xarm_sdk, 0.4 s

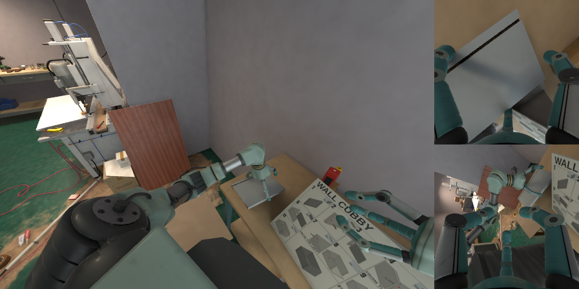R 411 -80 1190, 35 84 -42, -22 -36 -91, 50, tips 0 -33 146, 29 16 147, -28 16 146. L 602 155 890, 28 -25 -93, 86 -37 36, 142, tips 0 73 146, 79 -46 140, -81 -42 140. Base. Head 39 39. Camera 93 52 1510, 60 49 -63, 63 -78 0
right.set_servo_cartesian([411.0, -80.5, 1189.7, -114.8, 3.4, -24.2])
right.set_gripper_position(297)
right.move_thumb(0.0, -33.0, 146.4)
right.move_index(28.5, 16.4, 147.0)
right.move_middle(-28.1, 16.4, 146.3)
left.set_servo_cartesian([601.9, 154.9, 890.0, 159.0, 6.4, 64.5])
left.set_gripper_position(850)
left.move_thumb(0.0, 73.1, 146.4)
left.move_index(79.0, -45.7, 139.8)
left.move_middle(-80.8, -41.7, 140.2)
base.move(0.0, 0.0, 0.0)
head.move(39.0, 38.6)

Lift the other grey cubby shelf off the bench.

right.set_servo_cartesian([456.7, -18.3, 1109.8, -116.1, 2.8, -27.0])
right.set_gripper_position(299)
right.move_thumb(0.0, -33.7, 146.7)
right.move_index(28.5, 16.3, 147.0)
right.move_middle(-27.8, 16.0, 145.6)
left.set_servo_cartesian([588.0, 134.5, 918.9, 159.1, 24.4, 63.5])
left.set_gripper_position(832)
left.move_index(13.0, -34.6, 143.8)
left.move_middle(-10.9, -38.8, 143.2)
